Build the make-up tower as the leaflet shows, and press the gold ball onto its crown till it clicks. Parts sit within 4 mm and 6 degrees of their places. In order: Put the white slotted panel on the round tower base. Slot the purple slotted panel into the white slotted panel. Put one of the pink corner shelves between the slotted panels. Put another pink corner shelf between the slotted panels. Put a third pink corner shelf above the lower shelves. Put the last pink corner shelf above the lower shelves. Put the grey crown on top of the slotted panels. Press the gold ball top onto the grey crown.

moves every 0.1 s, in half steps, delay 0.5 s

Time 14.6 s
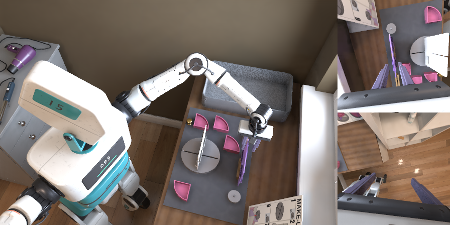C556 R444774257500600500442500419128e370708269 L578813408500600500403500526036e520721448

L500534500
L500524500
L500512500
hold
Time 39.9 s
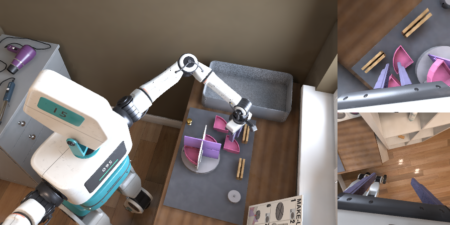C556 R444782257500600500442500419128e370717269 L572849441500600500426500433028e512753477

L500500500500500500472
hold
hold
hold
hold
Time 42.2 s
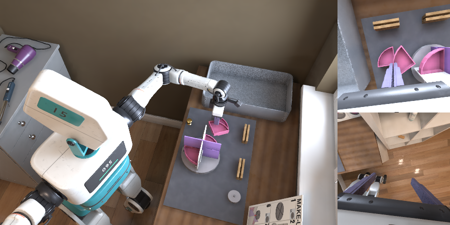C556 R444782257500600500442500419128e370716269 L549839460501600499477499403003e483788495

L449492486499462502500e467510500
L454490481499464502500e473492507
L458486473500464502500e485492506
L464480466500464502500e499498502
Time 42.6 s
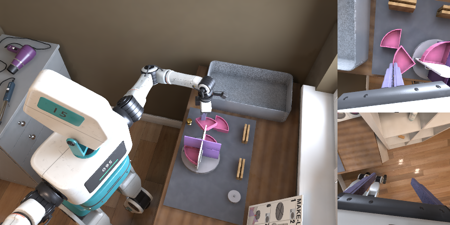C556 R444782257500600500442500419128e370716269 L533838464501600500506500400003e468792498

L471472458499464502500e513492503
L479466448498464500500e530478505
L487456431500466500500e559464506
L495450423500472502500
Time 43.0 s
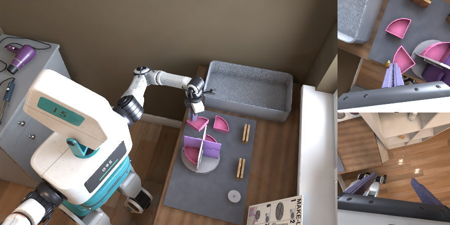C556 R444782257500600500442500419128e370716269 L521836462500600500534500406003e460794498

L501454432499484502500
L506466449498492500500
L505482472498496500500
hold
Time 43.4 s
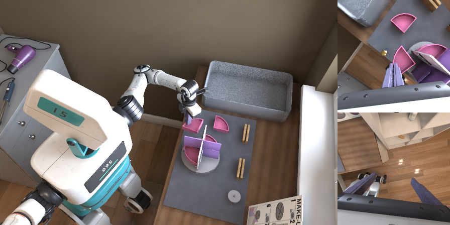C556 R444782257500600500442500419128e370716269 L514830452500600500558500419003e462792499

hold
hold
hold
hold
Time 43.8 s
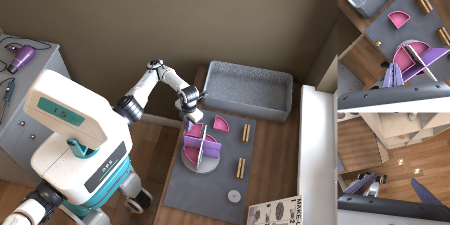C556 R444782257500600500442500419128e370716269 L514821437500600501570500428003e481782497

L504504493
L509508487
L509510487
L506512490
L503512495500500498500
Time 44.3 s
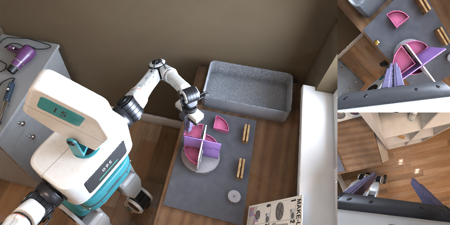C556 R444782257500600500442500419128e370716269 L514820437500600500570500428003e481782497

L502512500
L500514500
L500514500
L500508500
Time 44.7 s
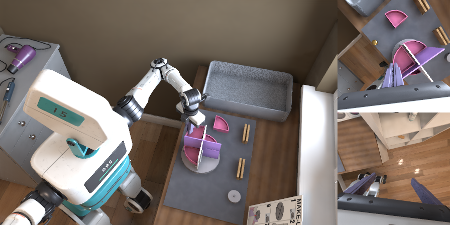C556 R444782257500600500442500419128e370716269 L516822435499600500570501428003e483780497

hold
L500502500
hold
L500502500500500502525
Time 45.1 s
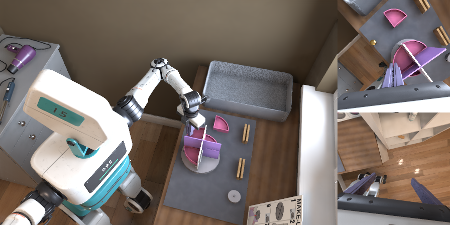C556 R444782257500600500442500419128e370716269 L516825434500600500570500428003e482781497

hold
hold
L500502500500500500500
hold
hold
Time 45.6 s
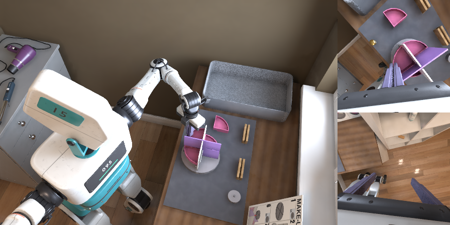C556 R444782257500600500442500419128e370716269 L516826434500600500570500428003e482781497

L500498500
L500484500
L500472502500498500500
L504474509500486500500
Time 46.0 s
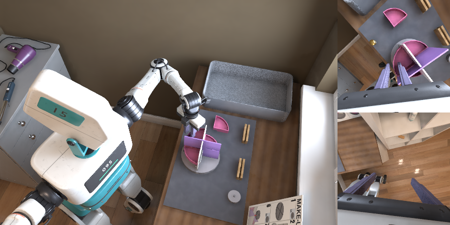C556 R444782257500600500442500419128e370716269 L516826434500600500570500428028e482781497

L511480518500472500500
L520482530500466500500
L527480543500464502500
L533482549500464500500e487496505
L537488548500464500500e487490507
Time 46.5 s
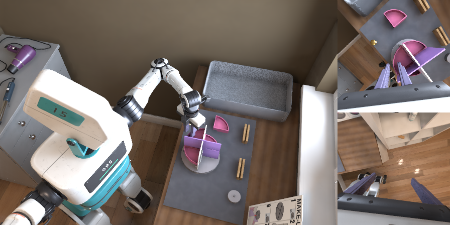C556 R444782257500600500442500419128e370716269 L516823434500600500570500429028e483781497

L537500542502464500500
L540510535502466500500
L540518529500466500500
L544526526500464500500
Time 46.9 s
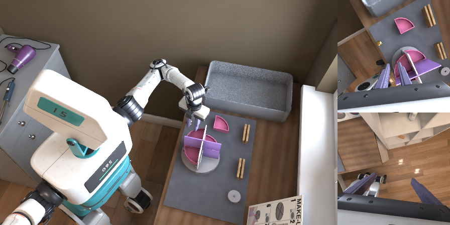C556 R444782257500600500442500419128e370716269 L520818441500600500585500448028e482782497

L548534525502464500500
L549538523501466498500
L553540524501466498500
L558544525500464498500
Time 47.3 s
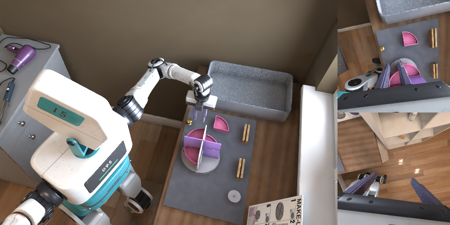C556 R444782257500600500442500419128e370716269 L530818451499600500597500476028e480781498

L560546526500464498500
L562548526500464498500
L564548525500464498500
L562546526501466498500
